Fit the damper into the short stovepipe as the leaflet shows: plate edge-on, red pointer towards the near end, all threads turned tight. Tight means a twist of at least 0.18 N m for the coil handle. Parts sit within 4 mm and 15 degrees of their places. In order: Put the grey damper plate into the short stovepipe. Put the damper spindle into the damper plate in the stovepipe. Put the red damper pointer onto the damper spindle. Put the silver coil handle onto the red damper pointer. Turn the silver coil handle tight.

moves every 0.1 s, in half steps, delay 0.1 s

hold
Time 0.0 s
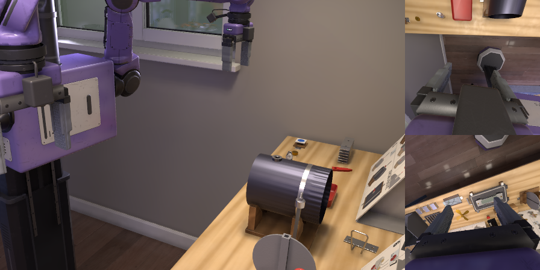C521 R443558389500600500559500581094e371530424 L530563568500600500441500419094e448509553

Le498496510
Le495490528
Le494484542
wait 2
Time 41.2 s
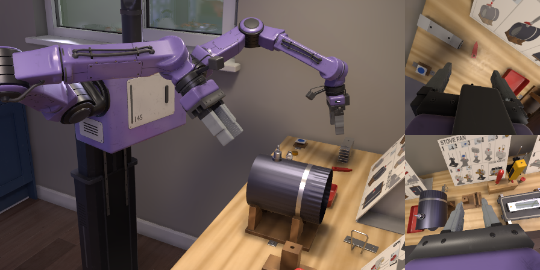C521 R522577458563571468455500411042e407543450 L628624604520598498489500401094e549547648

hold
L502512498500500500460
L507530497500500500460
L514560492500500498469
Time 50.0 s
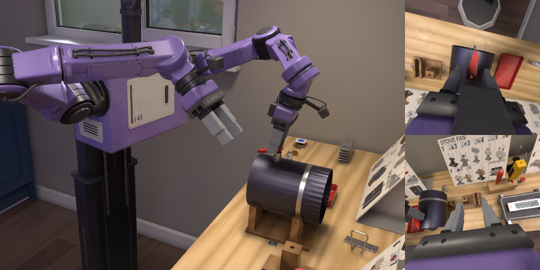C521 R522577458563571468455500411042e407543450 L555606514481598509543500590052e558547593

L511448529503480496500
L521450559505456493500e497468560
L531464592508436489500
L542486620510418488500
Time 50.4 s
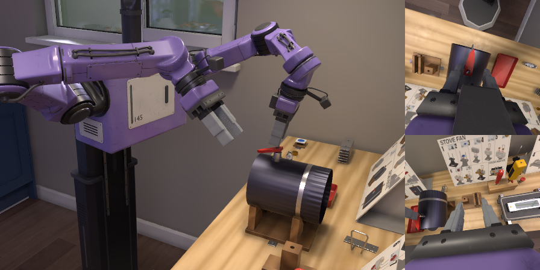C521 R522577458563571468455500411042e407543450 L557600517482598508536499593052e557543596

L549504638513406486500
L552520644513400486500
L553530647513396486500e487506640
L551540646510394488500
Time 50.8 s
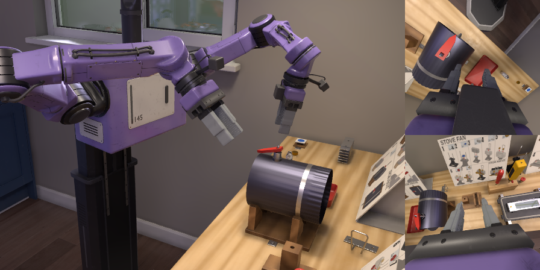C521 R522577458563571468455500411042e407543450 L564599535486599506493493599052e557540614

L553546647510394488500
L552554644509394487500
L550560644509394487500
L549568640507394487500e468574622
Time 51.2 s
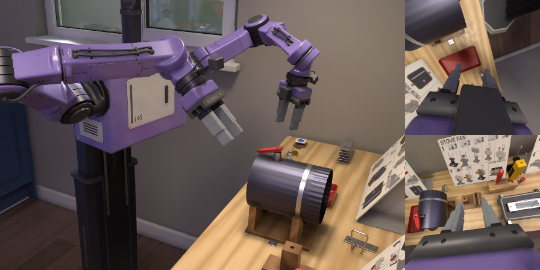C521 R522577458563571469455500411042e407543450 L573606559490599504437491577052e553545640

L547574635506394489500e468596616
L545586627504396491500e470632606
L541596618504396491500e466652595
L537608603502398490500
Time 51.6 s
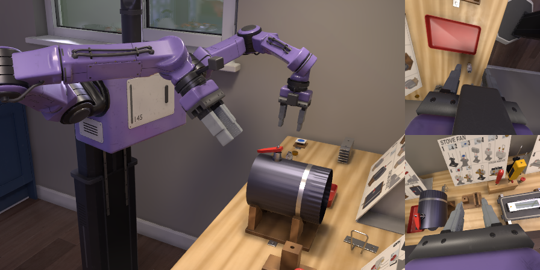C521 R522577458563571469455500411042e407543450 L580616579494600501406494533052e548562657

L530612587502402490500
L522604565502416492500
L514590543501432494500
L510564524501452496500
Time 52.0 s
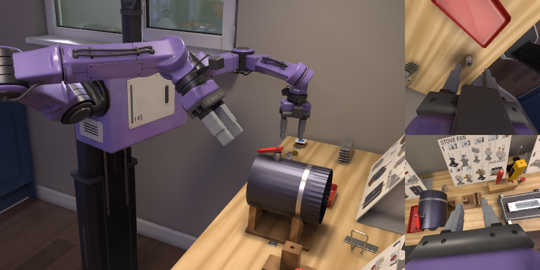C521 R522577458563571468455500411042e407543450 L585632592498600499401498486052e543580664

L506542513
L503520505500484498500
hold
hold
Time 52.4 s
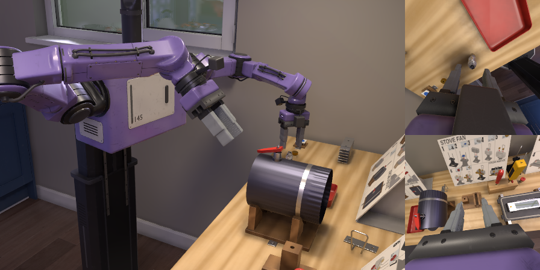C521 R522577458563571468455500411042e407543450 L586638594499600500405499470052e541582665

hold
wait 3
L500514502
L500530502
L500558502
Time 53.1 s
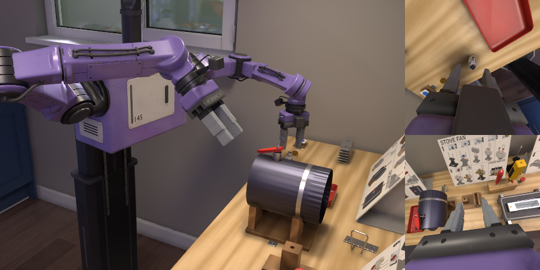C521 R522577458563571468455500411042e407543450 L586639594500600500405500469052e541582665

L500578500
L500588500
L500584500
L500566500
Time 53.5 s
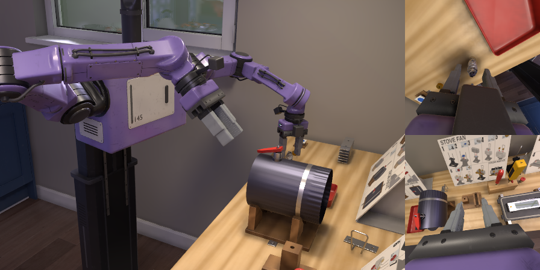C521 R522577458563571468455500411042e407543450 L586649594500600500405500469052e542580665

L500544500
L500524500
hold
hold
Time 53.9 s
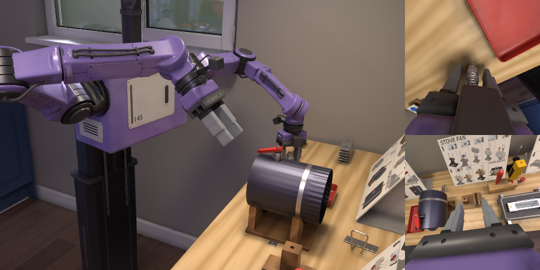C521 R522577458563571468455500411042e407543450 L586657594500600500405500469052e545577663

hold
hold
L498500500500500500460
L498500500500500500460
L500500500500500500460
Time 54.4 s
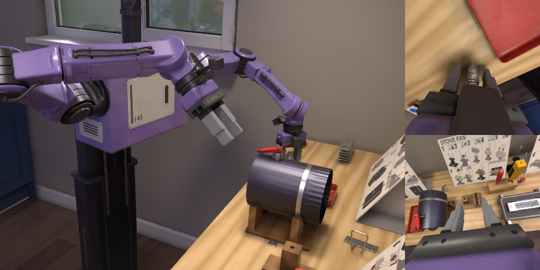C521 R522577458563571468455500411042e407543450 L586657594500600500405500469052e544577663

L500500500500500500475
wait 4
R504500513498500498500 L500492500
R511500529495500493500 L500480500
R523504559493500484500 L500454498
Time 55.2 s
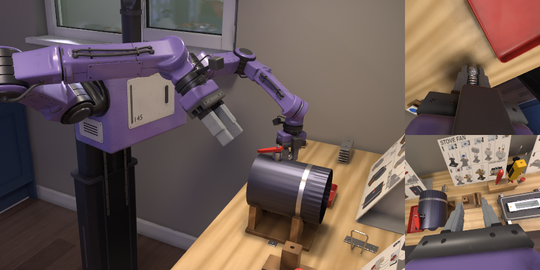C521 R522577458563570468455500411042e407543450 L585657594500600500405500469025e544577663

R534508588490498478500 L498426498500496500500
R542518612487498471500 L499394496502486500500
R547526627486496469500 L495372493502470500500
R550534634484496466500 L495360485502450500500
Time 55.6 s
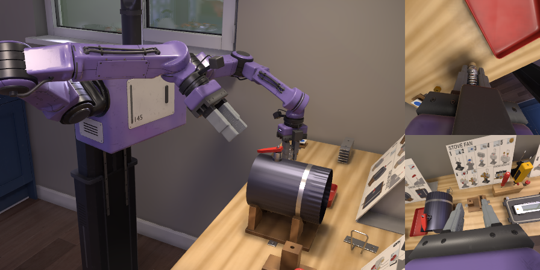C521 R527578471571561465455500411042e416538452 L585647593500600500406500466025e542581665

R551538636484496464500 L491354474502432500500
R553542638484496464500 L487356459500418500500
R553544638484496464500 L480360445500412500500
R551548636484494464500 L475368428500408500500
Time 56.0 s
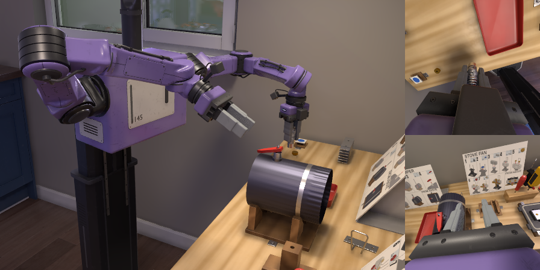C521 R534583488579547461456500410042e430533456 L585628590500600500419500441025e543577664

R552550632484494464500 L469376415500408500500
R548556621486496467500e652492631 L466386400500406502500
R547562605488496469500 L462398389500406502500
R541566575490496476500 L460410378498406502500
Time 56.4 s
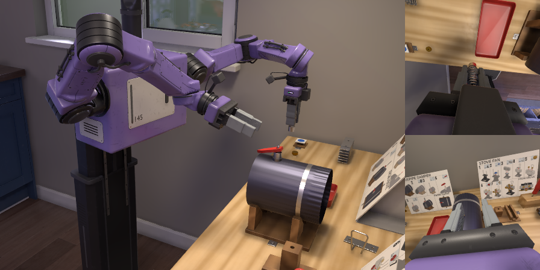C521 R543591509587527459458500409042e459529477 L580608578500600501459501409025e549555653

R536568548493498482500 L457422372498406500500
R529564520496498491500 L455432363498406500500
R524558503 L452444358498406500500e484388371
R517546495 L451456354498406500500e479402364
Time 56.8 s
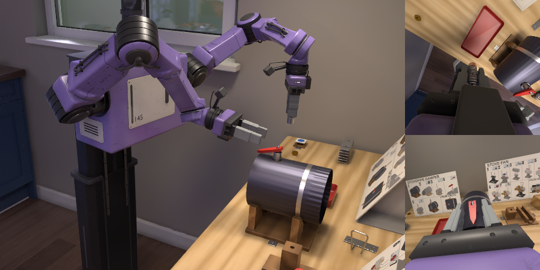C521 R549601517590518459458500409042e470533487 L574596560500600501506501400025e548535636

R511536494 L451468352498406500500e474418359
L451480352498408500500e467432353
R502512498 L451490354498408500500e463446354
L453502363498414500500e462462360
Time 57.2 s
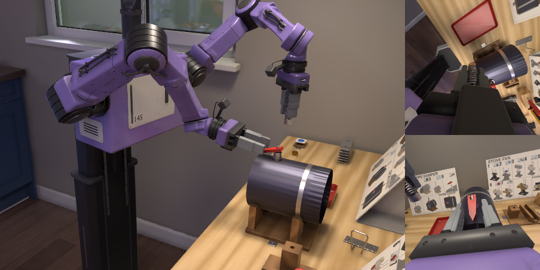C521 R550606516590517459459500409042e473536488 L568591541500600501545501411025e545525621

L457512374498422498500e463474373
L466518400498436498500e469486396
L474520424498452500500e469488419
L485516452498468500500e470490443
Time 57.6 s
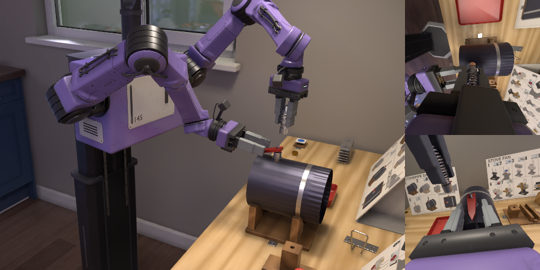C521 R550607516590518459459500409042e473536488 L561592521500600501579501439025e539520598

L491510472498480500500e475490463
Le481492480
L497502493
hold
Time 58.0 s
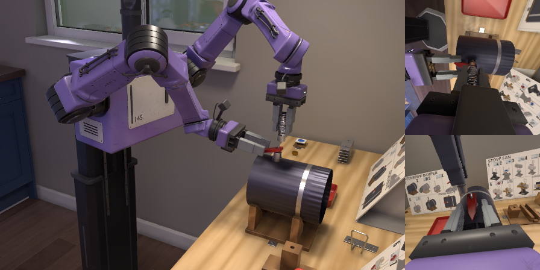C521 R551607516590518459459500409042e473536488 L560594516500600500586500448025e535519594

hold
hold
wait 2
L497498495
L493500493
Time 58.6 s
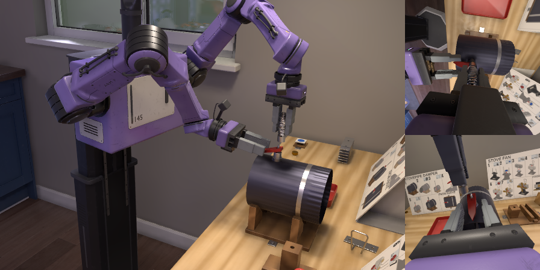C521 R551607516590518460459500409042e473536488 L560594516500600500586500449025e535519593

R500498500500500498500 L490500486
R498498500 L489502484
L489504484
L492506488
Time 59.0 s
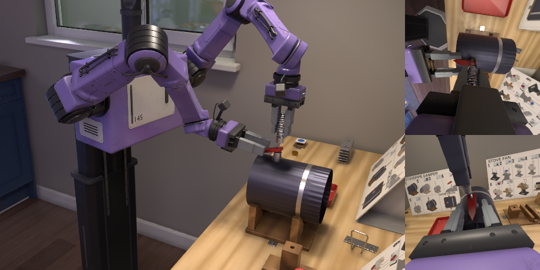C521 R551606516590517460459500409042e473536488 L558595514500600500586500449025e535519592

L495510493
L496512497e493498493
L498516500e490496490
L498516500e488496490
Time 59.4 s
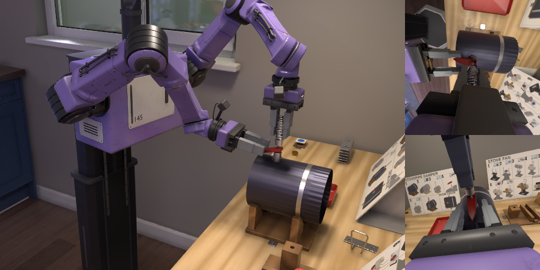C521 R550606516590517460459500409042e473536488 L558597513500600500586500449025e534519590

L500512500e491496492
L500508500e495498495
hold
hold
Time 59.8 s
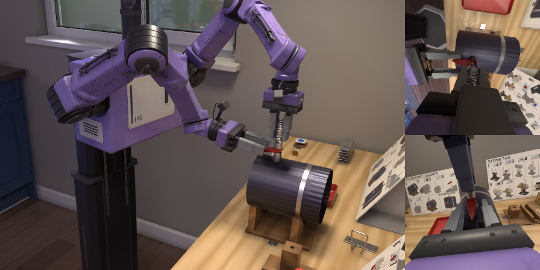C521 R550606516590517460459500409042e473536488 L558598513500600500586500449025e533519589

L500500500
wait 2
R500500502500500500476 L500500500500546500500
L500502500500592500500e539522518
L500502500500634500500
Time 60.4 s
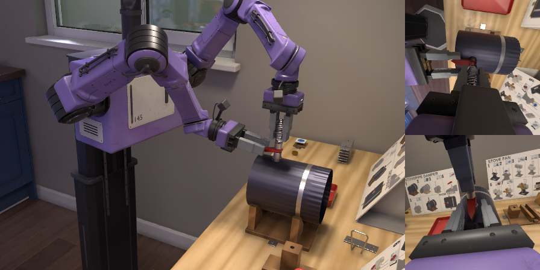C521 R550606516590517460459500409024e473536488 L558598513500600500585500447025e533519589

L500502500500652502500e562542528
L500502500500658502500
L500502500500662502500e561552524
L500502500500662500500
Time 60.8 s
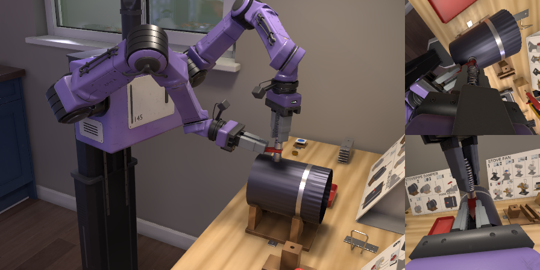C521 R550606516590517460459500409018e473536488 L558598513500600500520500402025e543525593

L500502500500664500500e557558519
L500502500500662500500
R500500498 L500502500500662500500e551560512
L500502500500662500500
